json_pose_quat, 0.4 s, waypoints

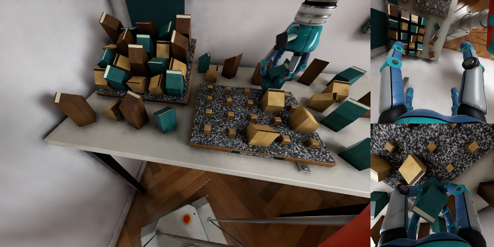R 362 -413 91, 1 -1 -100, 84 -54 1, 37, tips 0 -25 122, 25 0 122, 0 26 122, -26 0 122. L 448 14 515, 0 0 -100, -89 -45 0, 126, tips 0 73 123, 73 0 123, 0 -73 123, -73 0 123. Base. Head -23 50. Camera 147 -30 282, 59 -25 -77, -39 -92 0
{"right": {"position": [0.362, -0.413, 0.091], "rotation": [0.005, 0.877, 0.480, 0.002], "gripper": 0.037, "thumb": [0.000, -0.025, 0.122], "index": [0.025, 0.000, 0.122], "middle": [0.000, 0.026, 0.122], "ring": [-0.026, 0.000, 0.122]}, "left": {"position": [0.448, 0.014, 0.515], "rotation": [0.000, 0.852, -0.524, 0.001], "gripper": 0.126, "thumb": [0.000, 0.073, 0.123], "index": [0.073, 0.000, 0.123], "middle": [0.000, -0.073, 0.123], "ring": [-0.073, 0.000, 0.123]}, "base": [0.000, 0.000, 0.000], "head": [-0.397, 0.871]}

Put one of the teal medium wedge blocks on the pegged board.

{"right": {"position": [0.362, -0.413, 0.089], "rotation": [0.004, 0.879, 0.477, 0.002], "gripper": 0.023, "thumb": [0.000, -0.002, 0.110], "index": [-0.008, 0.000, 0.102], "middle": [0.000, -0.008, 0.102], "ring": [0.008, 0.000, 0.102]}, "left": {"rotation": [0.000, 0.852, -0.523, 0.000]}, "head": [-0.396, 0.870]}
